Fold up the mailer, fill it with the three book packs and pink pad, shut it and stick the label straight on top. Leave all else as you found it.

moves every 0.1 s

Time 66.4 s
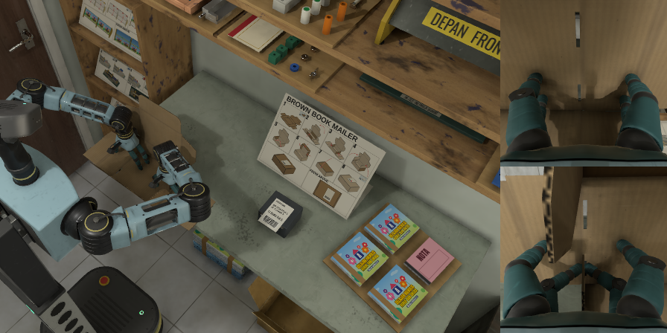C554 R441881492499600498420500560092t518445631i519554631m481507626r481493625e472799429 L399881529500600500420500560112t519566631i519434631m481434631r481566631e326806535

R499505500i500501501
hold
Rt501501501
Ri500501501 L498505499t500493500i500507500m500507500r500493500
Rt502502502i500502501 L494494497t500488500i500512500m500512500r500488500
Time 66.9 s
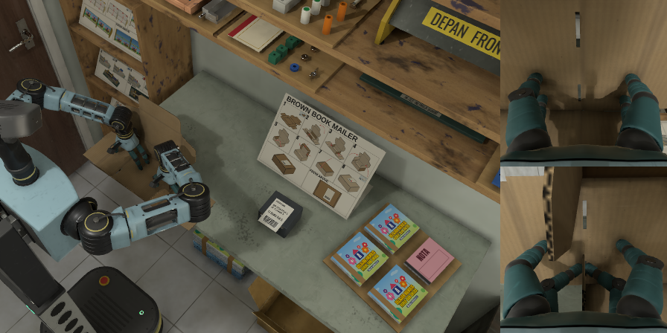C554 R441881492498600498420500560092t518445631i519553631m481507626r481493625e472799429 L399881529501600500420500560112t518566631i519434631m481434631r481566631e326806535

Rt502502501i500503500 L490483496500501501500t500487500m500512500r500487500
L485480498500511500500t500494502i500510503m500510503r500490503
Rt499501499i500502499 L482483501500521500500t500483501i500527501m500527501r500473501
Rt499501498i500503498 L480491504500530500500t500472499i500543496m500542496r500458496
Rt498501498i500504498 L480495506500534501500t500502499i500496499m500496499r500503499
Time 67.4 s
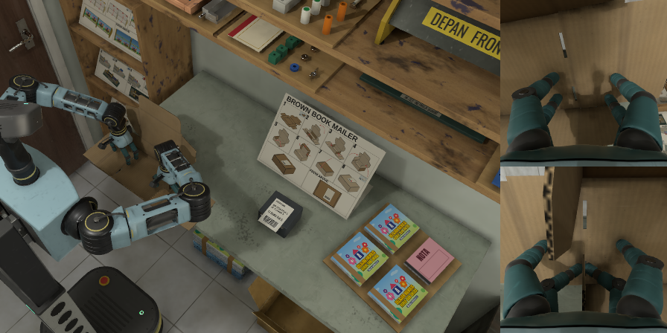C554 R441881492498600497420500559092t519445631i519554631m481507626r481493625e472799428 L394875529501600501433500574057t518539632i519466633m481466633r481534633e319803537

Ri500504498 L480497506500535501500t500513499i500482498m500482498r500518498e483490502
Ri500505499 L480497506500535501500t500516499i500476499m500476499r500525499
Rt500502502 L479497506500535500500i500489498r500512498
L479497506500536500500
L480498507500536500500
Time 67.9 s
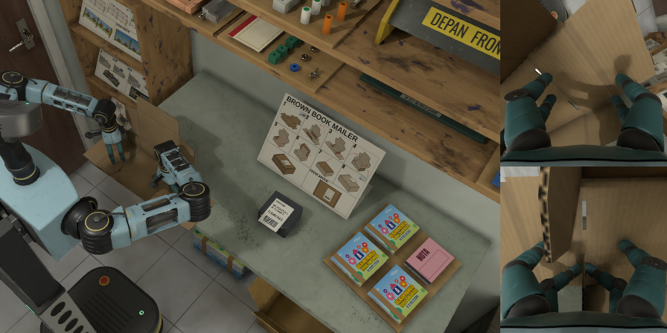C554 R441881492498600497420500560097t518445630i519557630m481507626r481493625e472799429 L385874531501600501477500597088t518552631i519448632m481448631r481552631e311800537

Rt502502502i500495503 L481498509501535500500
R500504499t503503502i500493503 L481499512503535500500
Rt504504502i500494503 L482500515505535500500
Rt503505502i500491504 L482502516506535499500
Rt502507501i500489503 L483502517506534498500
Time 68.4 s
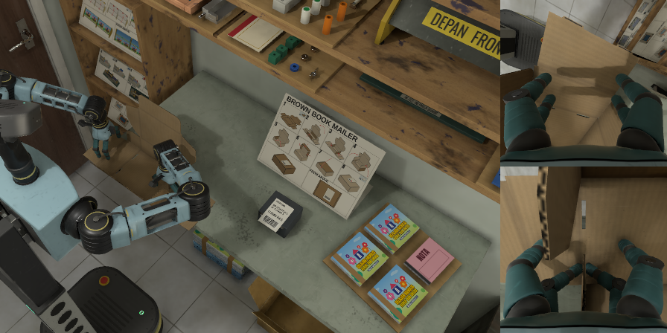C554 R441881492498600497419500559096t520444632i519557632m481507626r481493625e472799429 L377874537502600504528495596089t518553631i519447631m481447631r481553631e302798536

Rt500507500i500488502 L488502520506531498500
L495503525507527497500
L510504533509518496500e503498501
L524505536510510494500e515500504
L530503522508504495500
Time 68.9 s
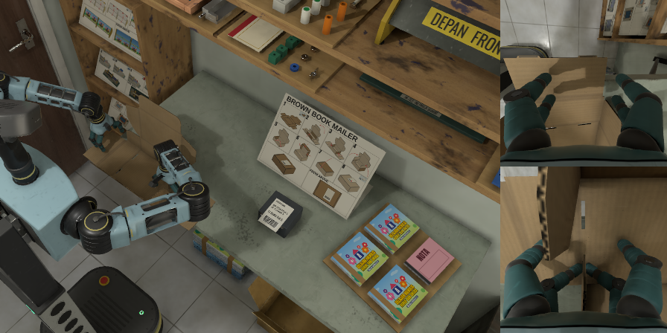C554 R441881492498600497420500559093t520447631i519556632m481507626r481493625e472799429 L377875548510599513558484580089t518553631i519447631m481447631r481553631e300797535

L530501502
L528500487
L525500480
L518500484
hold
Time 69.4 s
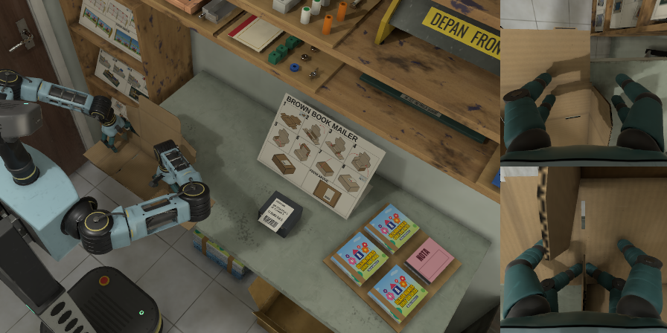C554 R441881492498600497420500559093t520447631i519556632m481507626r481493625e472799429 L388876546512598517559479578089t518553631i519447631m481447631r481553631e308798537

L504499496
hold
hold
hold
hold
L491500485497500502500
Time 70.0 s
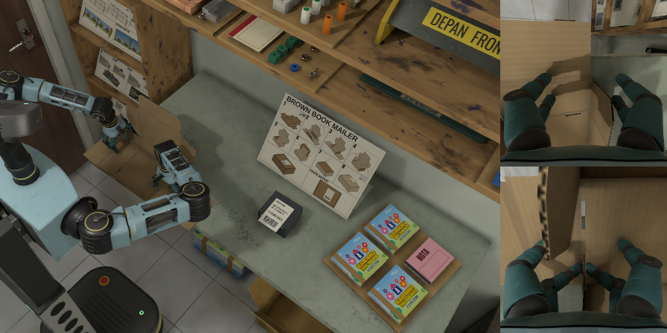C554 R441881492498600497420500559092t520447631i519556632m481507626r481493625e472799429 L389876545513598517558479578089t518553631i519447631m481447631r481553631e309798537

L483500471493500505500
L482500459489500509500
L488501454487500511500
L504501454488500509500
L520501457492500506500r500499501e535505501
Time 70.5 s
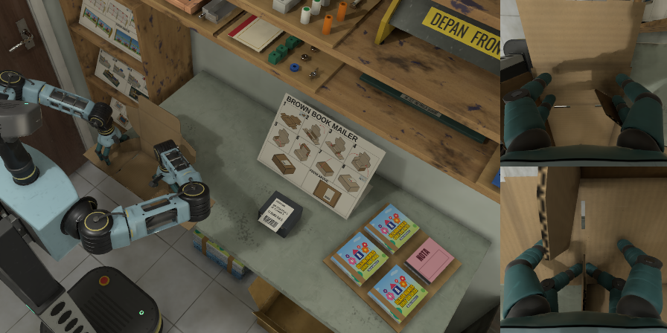C554 R441881492497600497420500559092t520447631i519555632m481507626r481493625e472799429 L385876529502600502559497580089t518553631i519447631m481447631r481554631e310799537

L532503461e544505500
L539505465r500499501
L540506475r500498501
L538505485
L528503493
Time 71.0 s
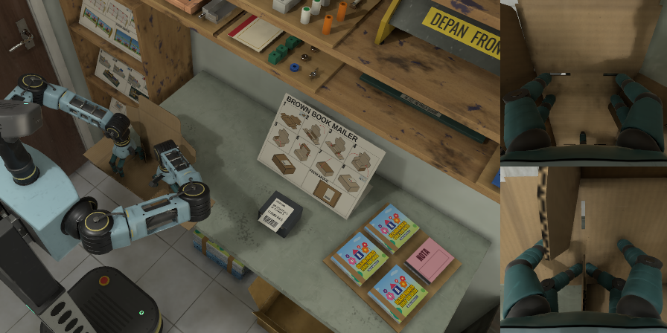C554 R441881492498600497420500559092t520447631i519556632m481507626r481493625e472799429 L400878518500600500559500580089t518553631i519447631m481447631r481551632e327802536

L514501498r500501499
L489498504
L467495511r500502499
L451494522r500503499
L445494532
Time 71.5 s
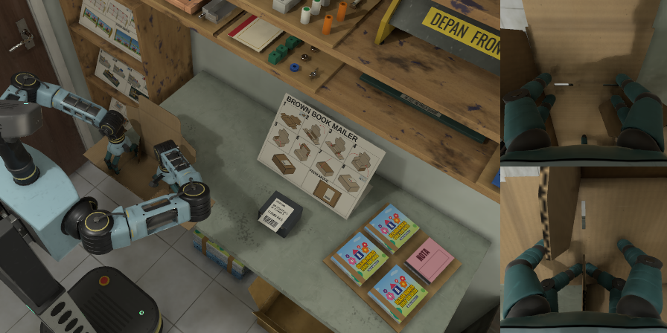C554 R441881492498600497420500560092t520447631i519555632m481507626r481493625e472799429 L391877522501600500560499580089t518553631i519447631m481447631r481553631e322801537

L443496539
L444498540500500501500
L446499530r500500501
L449500514
L453500489r500499500
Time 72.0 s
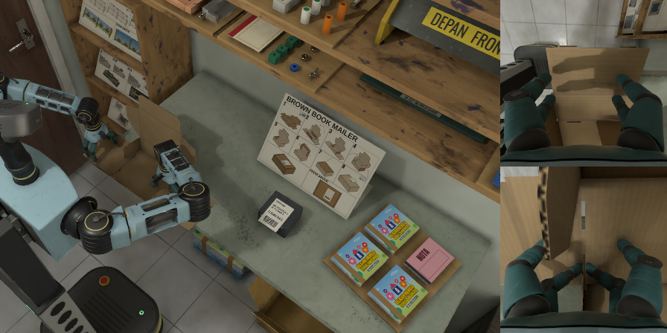C554 R441881492497600497420500559092t520447631i519555632m481507626r481493625e472799429 L369876534501600500560499580089t518553631i519447631m481447631r481554631e298798534

L463500468e467494489
L491499458
L519499460
L526500472
L518500484
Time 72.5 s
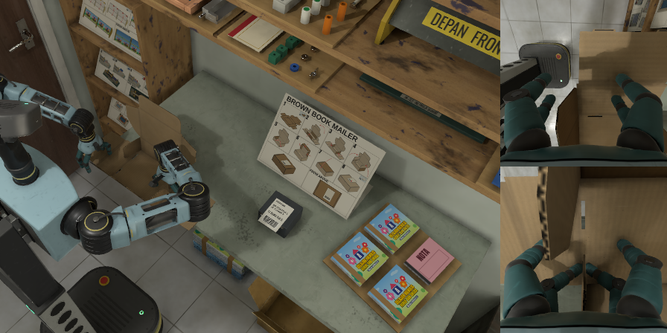C554 R441881492497600497420500560092t520447631i519555632m481507626r481493625e472799429 L368876520500600501560500580089t518553631i519447631m481447631r481553631e296798534

hold
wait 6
L501500499
hold
hold
L513499513
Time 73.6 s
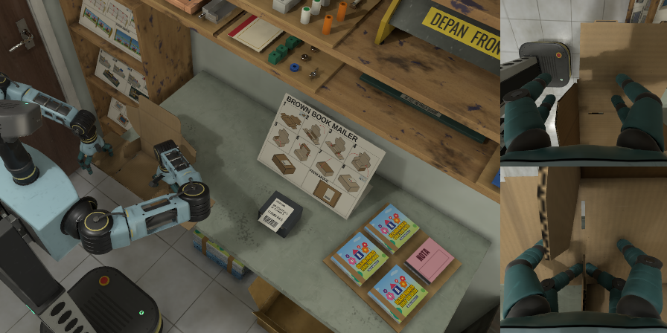C554 R441881492498600497420500560092t520447631i519555632m481507626r481493625e472799429 L369876519500600500560500580089t518553631i519447631m481447631r481553631e298798534

L525499525
L536499531
L542500526
L546500512
L548500498e547502503
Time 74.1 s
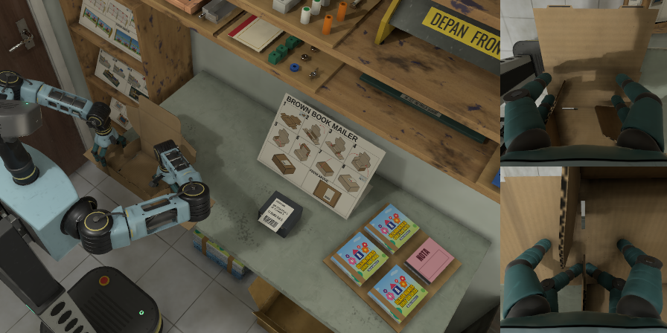C554 R441881492498600497420500560092t520447631i519555632m481507626r481493625e472799429 L383876529500600500560501580089t518553631i519447631m481446631r481553631e310799537

L547502483
L544504473
L535505466
L526505465m500502500
L515503472m500501500r500502500
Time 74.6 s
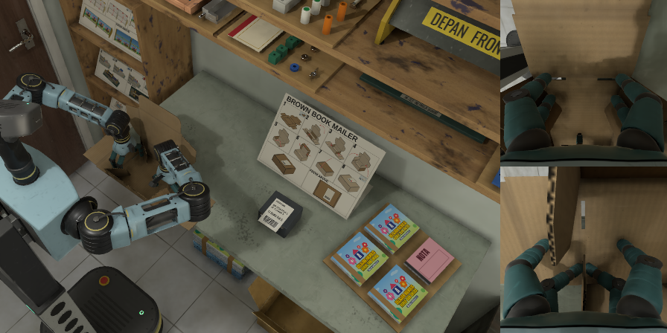C554 R441881492497600497420500560092t520447631i519555632m481507626r481493625e472799429 L399878520500600500560500580089t518553631i519447631m481448631r481552631e328802536

L506502484
L496499506m500499500
L486496526
L471494539
L460494541m500498500
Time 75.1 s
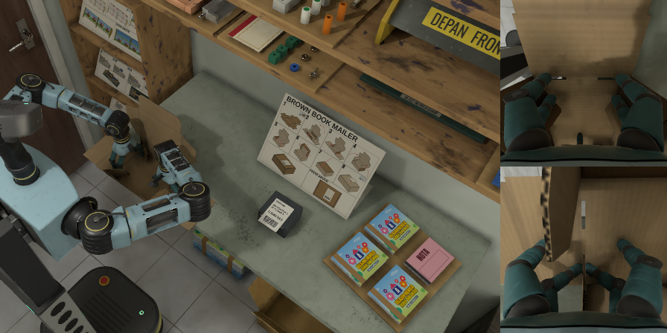C554 R441881492498600497420500560091t520447631i519555632m481507626r481493625e472799429 L397877523500600500560500580089t518553631i519447631m481448631r481553631e324801537

L466495529
L480497515
L493499505
hold
Lr500499500
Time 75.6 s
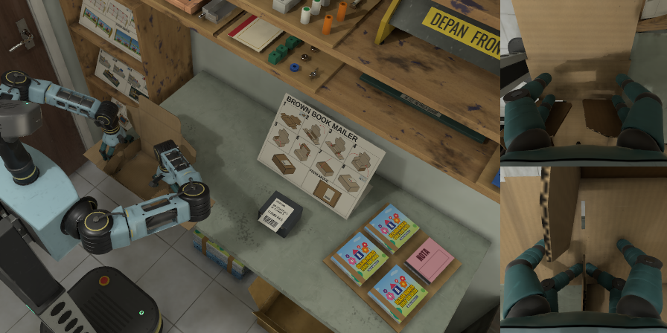C554 R441881492498600497420500560091t520447631i519555632m481507626r481493625e472799429 L388876530501600500560500580089t518553631i519447631m481447631r481553631e315800537

hold
hold
hold
L482503499504500497500t500490497i500510497m500510497r500489496
L462506498508500494500t500488493i500511495m500511496r500488493
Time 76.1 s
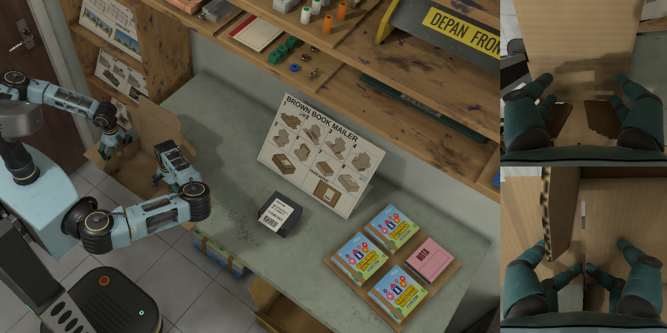C554 R441881492497600497420500559091t520447631i519555632m481507626r481493625e472799429 L385876530502600502560497580078t518547630i519452630m481452630r481547630e313800537

L447509497511500492500t500486488i500512490m500512491r500486488
L442509496511500491500t500484484i500517483m500518483r500484484
L442509495511500491500t500494497i500506499m500507498r500495499
L445509495511500492500t500493498i500514495m500515495r500487496
L461506495508500495500t500497496i500504494m500504494r500495495
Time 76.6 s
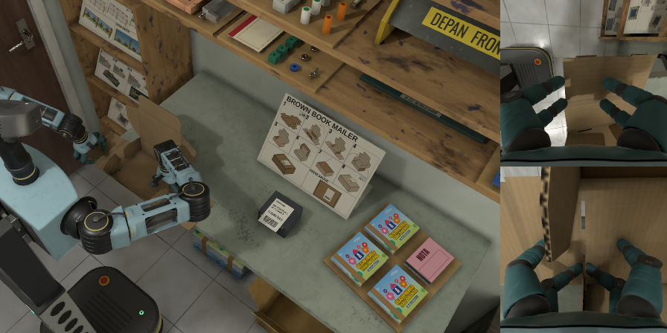C554 R441881492498600497420500560091t520447631i519555632m481507626r481493625e472799429 L364880529514598517558478578047t519531619i519468621m481468621r481532620e286798530

Li500501494m500500494r500498494
Li500500494m500499494r500501495
L499500500t500497499i500504498m500503498r500496498
Lt500491496i500514494m500514494r500486494
Lt500498499i500503499m500503499r500497499
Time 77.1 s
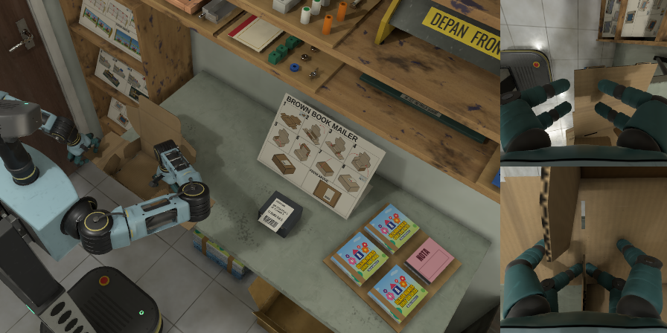C554 R441881492497600497420500560091t520447631i519555632m481507626r481493625e472799429 L359881529515597521558474578028t519523611i519478612m481478612r481521611e281798527

Lt500504500i500496499m500497499r500505500
Li500493501
Lt500503501r500505501
Lm500498500
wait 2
L500514499507500495500
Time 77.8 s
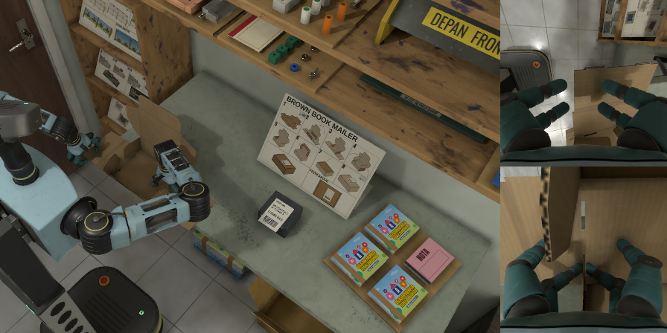C554 R441881492498600497420500560091t520447631i519555632m481507626r481493625e472799429 L359881529515597521558474578039t519528612i519472612m481472612r481528612e281798527

L501525500512500490500
L506524505513500490500
L512513512510501492500e507507503
L515495515506504495500e506497504
L514482513503508497500
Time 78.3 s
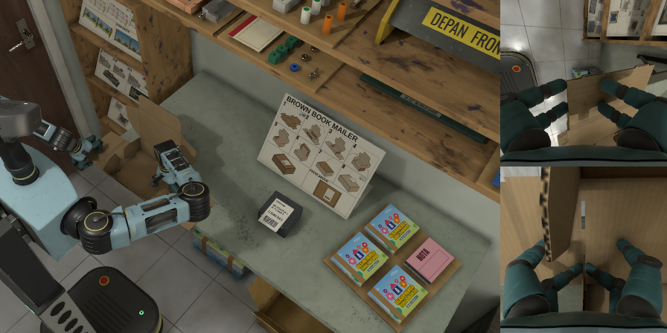C554 R441881492498600497420500560091t520447631i519555632m481507626r481493625e472799429 L362887533525591534555458572040t519528612i519472612m481472612r481528612e282801527

L512475508502516497500
L510475503502524497500
L510478500502530497500
L510481498502533497500
L510483497501535497500m500502498
